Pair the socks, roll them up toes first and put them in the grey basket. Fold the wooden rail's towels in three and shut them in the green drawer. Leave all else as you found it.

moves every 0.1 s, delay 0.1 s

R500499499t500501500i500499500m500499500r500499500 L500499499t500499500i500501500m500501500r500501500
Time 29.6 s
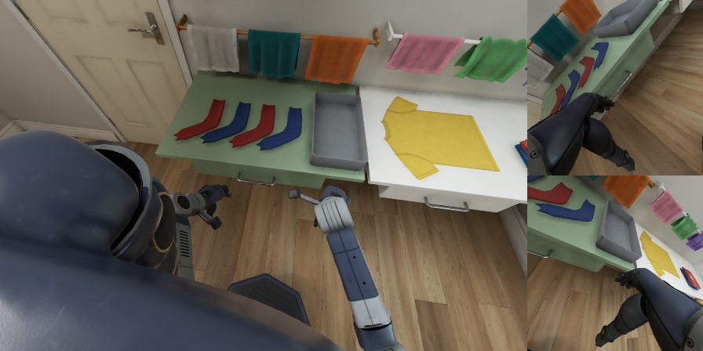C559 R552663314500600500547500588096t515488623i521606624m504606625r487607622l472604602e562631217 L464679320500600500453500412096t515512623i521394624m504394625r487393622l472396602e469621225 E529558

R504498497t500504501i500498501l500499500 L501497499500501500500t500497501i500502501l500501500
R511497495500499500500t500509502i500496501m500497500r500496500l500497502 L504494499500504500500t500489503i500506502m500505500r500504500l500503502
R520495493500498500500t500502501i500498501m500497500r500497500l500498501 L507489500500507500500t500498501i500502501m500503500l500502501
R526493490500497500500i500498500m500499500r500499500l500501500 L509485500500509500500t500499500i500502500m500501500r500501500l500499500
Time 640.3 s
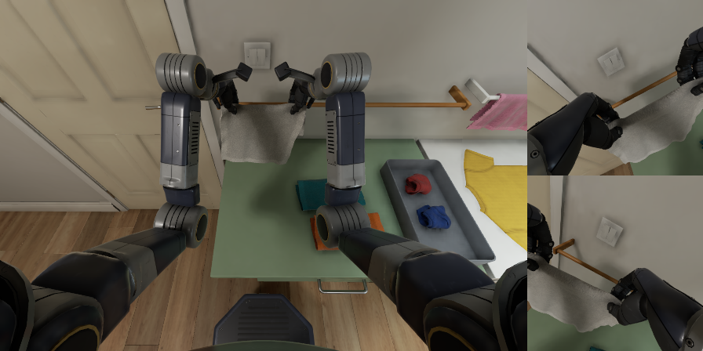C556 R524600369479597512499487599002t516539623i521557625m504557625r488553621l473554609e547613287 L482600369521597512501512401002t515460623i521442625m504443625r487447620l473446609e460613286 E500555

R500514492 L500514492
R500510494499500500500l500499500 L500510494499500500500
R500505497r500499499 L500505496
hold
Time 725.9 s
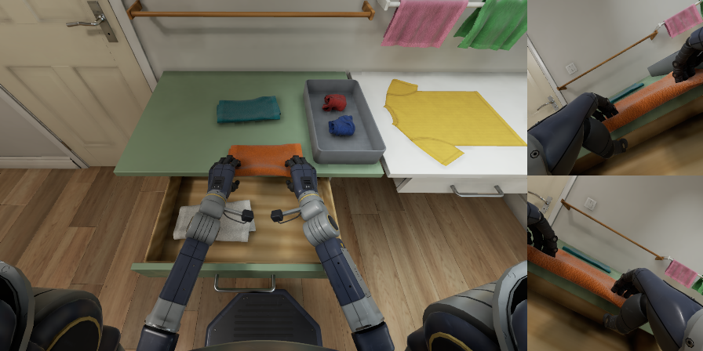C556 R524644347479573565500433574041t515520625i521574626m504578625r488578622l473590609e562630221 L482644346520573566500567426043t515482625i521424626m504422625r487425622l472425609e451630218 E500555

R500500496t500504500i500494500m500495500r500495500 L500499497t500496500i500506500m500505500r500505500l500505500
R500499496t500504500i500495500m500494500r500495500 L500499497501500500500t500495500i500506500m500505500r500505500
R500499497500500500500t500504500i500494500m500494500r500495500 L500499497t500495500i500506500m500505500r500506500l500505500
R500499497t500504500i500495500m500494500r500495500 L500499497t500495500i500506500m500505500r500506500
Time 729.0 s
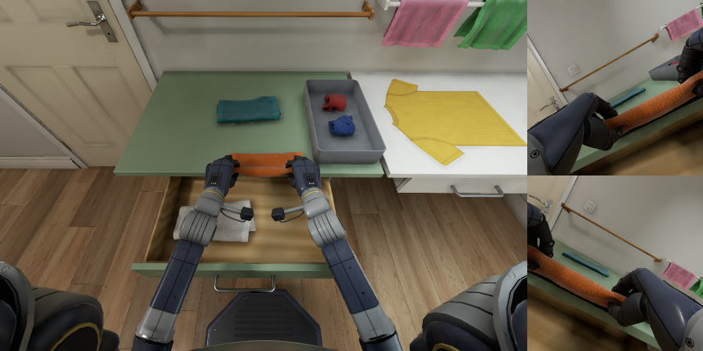C556 R524634342479576562499437578005t516540622i521559625m504560624r487560620l473586610e565630220 L482634342520576562501563422005t516460622i521441625m504439625r487444622l473443609e448629217 E500555

R502487493497500500500 L502486494496500500500
R503488493497500500500 L503488493497500500500
R504491493497500500500 L503491492497500500500
R504493492497500500500 L504493492497500500500
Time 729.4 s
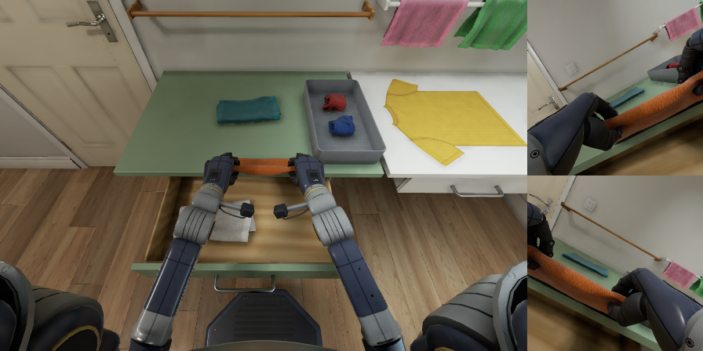C556 R525629339479579558499441580005t516540622i521559625m504560624r487560620l473586610e566629220 L483629339520579558501559419005t516460622i521441625m504439625r487445622l473443609e448630218 E500555

R505496491497500500500 L506495492498500500500m500505498
R508497490498500500500 L508496490498500500500
R510497489498500500500 L510497489498500500500
R511497490498500500500 L511497490498500500500l500501500
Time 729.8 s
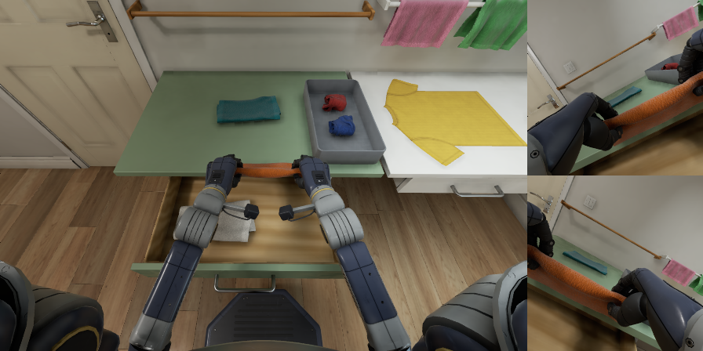C556 R528628335479581555499443582005t516539622i521559625m504560624r487560620l473586610e567629218 L486627335520581555501556417005t516460622i521441625m504439625r487445622l473443609e448630218 E500555

R511498492498500500500 L511498492498500500500
R510499495 L510499495
R510501498e505498497 L510501498499500500500
R509504499 L509504499
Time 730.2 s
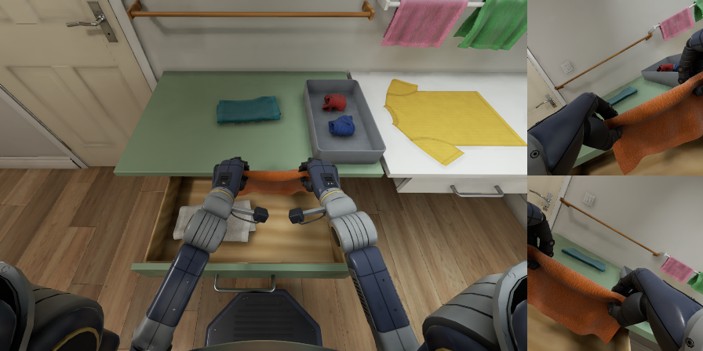C556 R533627333479582553499445584005t516539622i521559625m504560624r487560620l473586610e569627214 L491627333520582553501554416005t516460622i521441625m504439625r487445622l473444609e447630219 E500555

R509506500 L509507500
R508508501 L508509501
R507509502 L507509502
R505508502 L505507502
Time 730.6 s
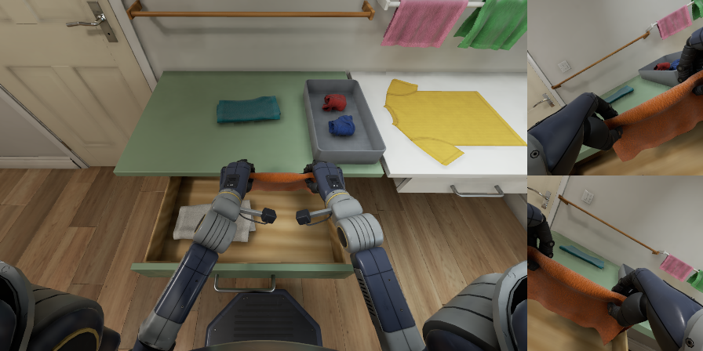C556 R537631334479582553499445584005t516539622i521559625m504560624r487560620l473586610e570627213 L495631334520582553501554416005t516460622i521441625m504439625r487445622l473444609e447630221 E500555

R504505502 L504505501
R502502500
L500500499
hold
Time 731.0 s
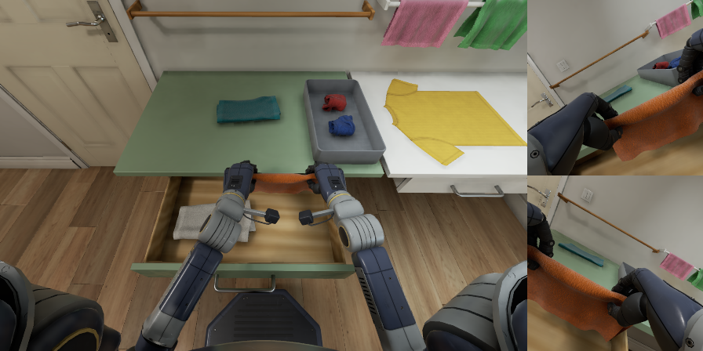C556 R538632334479582553499445584005t516539622i521559625m504560624r487560620l473586610e570627213 L496632334520582553501554416005t516460622i521441625m504439625r487445622l473444609e447630221 E500555

hold
hold
hold
hold
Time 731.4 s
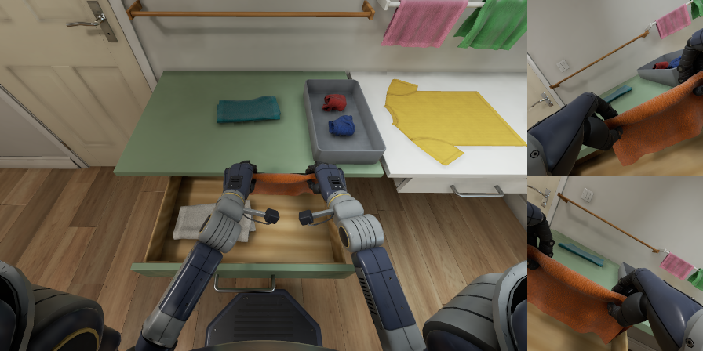C556 R538632334479582553499445584005t516539622i521559625m504560624r487560620l473586610e570627213 L496632334520582553501554416005t516460622i521441625m504439625r487445622l473444609e447630221 E500555

hold
hold
hold
hold
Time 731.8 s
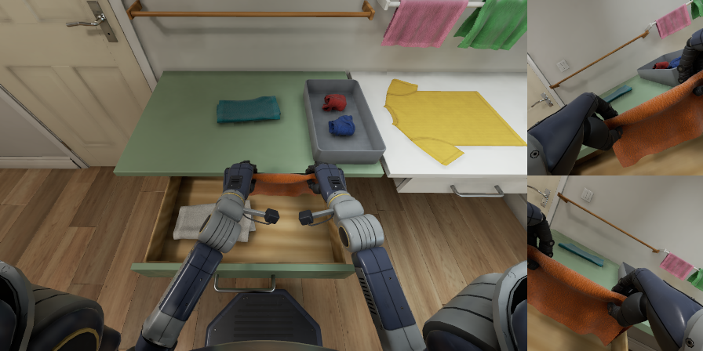C556 R538632334479582553499445584005t516539622i521559625m504560624r487560620l473587610e570627213 L496632334520582553501554416005t516460622i521441625m504439625r487445622l473444609e447630221 E500555

hold
hold
hold
hold
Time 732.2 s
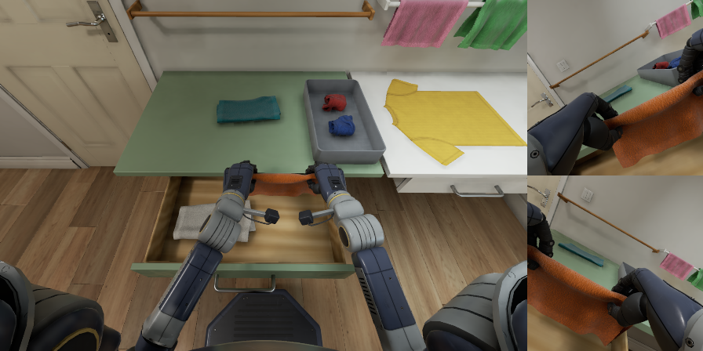C556 R538632334479582553499445584005t516539622i521559625m504560624r487560620l473587610e570627213 L496632334520582553501554416005t516460622i521441625m504439625r487445622l473444609e447630221 E500555

hold
hold
hold
hold
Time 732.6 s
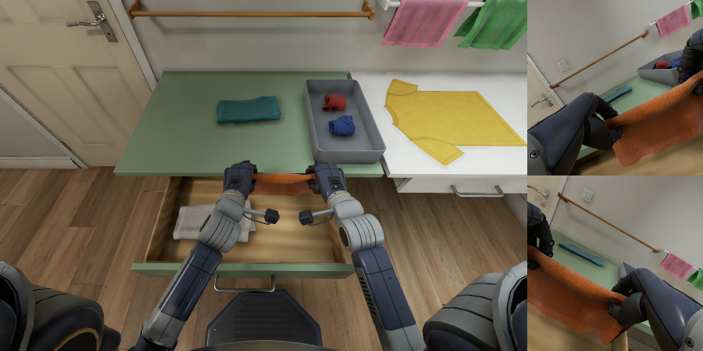C556 R538632334479582553499445584005t516539622i521559625m504560624r487560620l473587610e570627213 L496632334520582553501554416005t516460622i521441625m504439625r487445622l473444609e447630221 E500555

hold
hold
hold
hold
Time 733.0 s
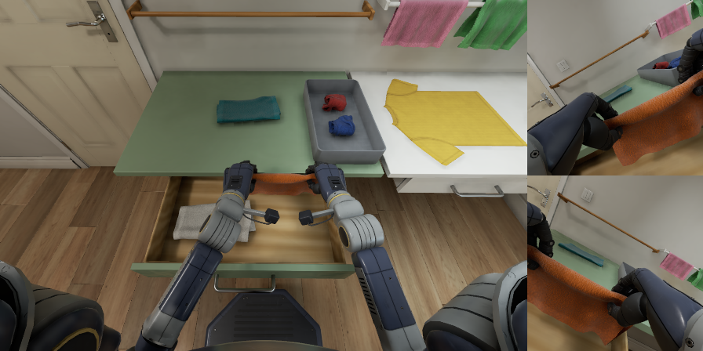C556 R538632334479582553499445584005t516539622i521559625m504560624r487560620l473587610e570627213 L496632334520582553501554416005t516460622i521441625m504439625r487445622l473444609e447630221 E500555

hold
hold
hold
hold
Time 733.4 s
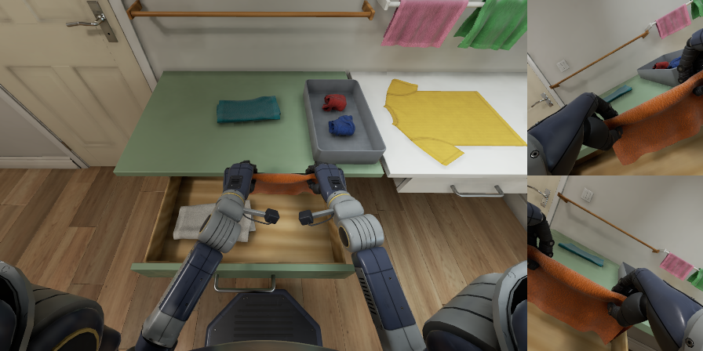C556 R538632334479582553499445584005t516539622i521559625m504560624r487560620l473587610e570627213 L496632334520582553501554416005t516460622i521441625m504439625r487445622l473444609e447630221 E500555

hold
hold
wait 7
R500501500 L500502500
R500504502 L500504502
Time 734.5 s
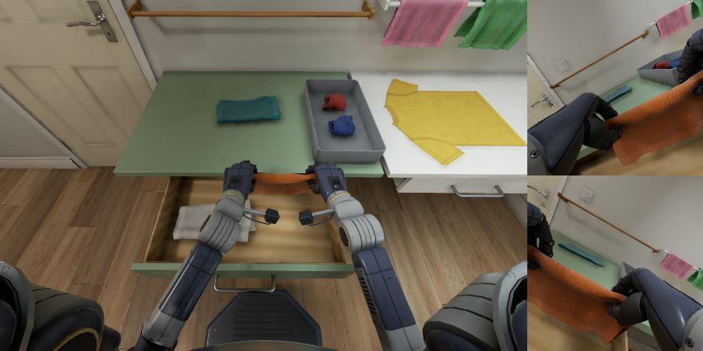C556 R538633334479582553499445584005t516539622i521559625m504560624r487560620l473588610e570627213 L496632334520582553501554416005t516460622i521441625m504439625r487445622l473444609e447630221 E500555

R499507503 L500506503
R500508503 L500508502
R500509502499500500500 L500510502
R500510502 L500511502501501500500
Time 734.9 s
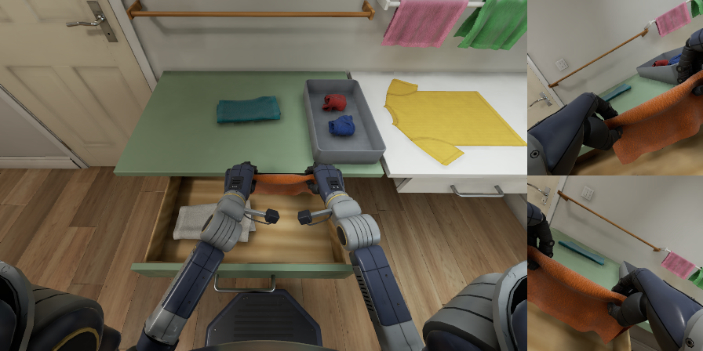C556 R538636336479582553499446584005t516539622i521559625m504560624r487560620l473588610e569627213 L496636336520582553501554416005t516460622i521441625m504439625r487445622l473444609e447630221 E500555

R500511501 L500511501
R500511499 L500511499
R500511498 L500511498
R501511498499500500500 L500511498499500500500
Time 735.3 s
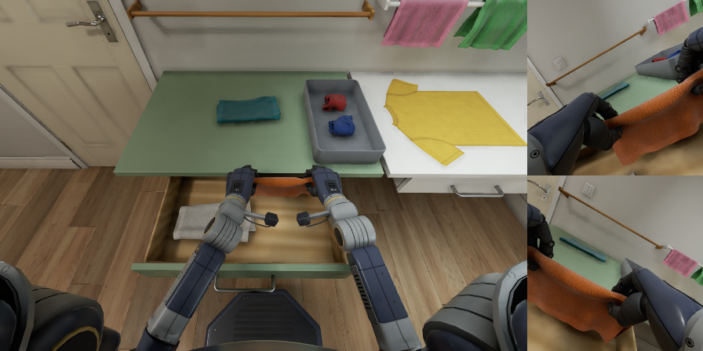C556 R538642336479582553499446584005t516539622i521559625m504560624r487560620l473588610e569627213 L496642336520582553500555416005t516460622i521441625m504439625r487445622l473444609e447630220 E500555

R501511498 L501512498
R500511497499500500500 L500511497499500500500
R500510496499500500500 L500510496498500500500
R500509495498500500500 L500509495498500500500
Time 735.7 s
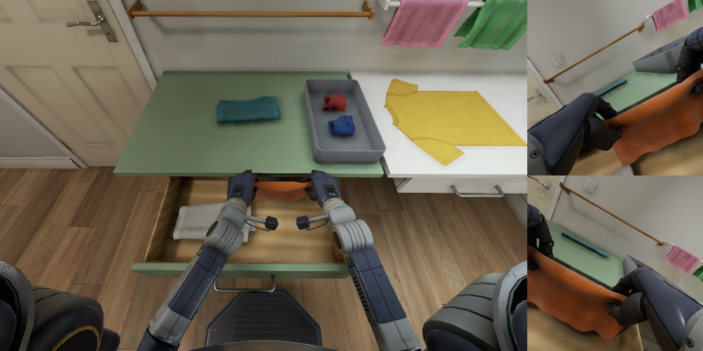C556 R538647335479583551499448585005t516539622i521559625m504560624r487560620l473588610e570626212 L496647335521583551500553415005t516460622i521441625m504439625r487445622l473444609e447630219 E500555

R499508493498500500500 L500508493498500500500
R499508491498500500500 L500508491498500500500
R500508490497500500500 L500508490498500500500
R500507490497500500500 L500508490497500500500
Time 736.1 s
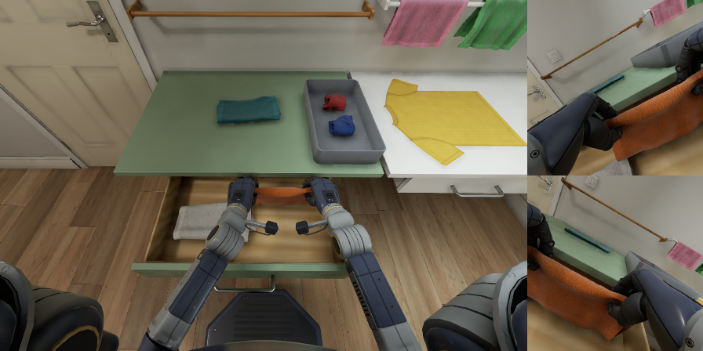C556 R538651332479585548500451587005t516539622i521558625m504560624r487560620l473588610e570625210 L496651332521585549500550413005t516460622i521441625m504439625r487445622l473444609e447629216 E500555

R500507491497500500500 L500507491497500500500
R500507491497500500500 L500506490496500500500
R500506490496500500500 L499506490496500500500
R500506490496500500500 L499506490496500500500
